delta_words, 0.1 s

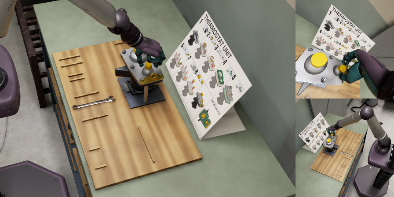R 56 1075 1117, 0 100 0, 98 0 18, 35, tips 15 22 125, 24 71 126, 6 72 125, -10 41 61, -21 40 56. Base. Camera 2104, 4 75 66, 100 -5 0

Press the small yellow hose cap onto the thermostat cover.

R open 1t500499500i500500500m500501500r500500503l500500503 B500500500
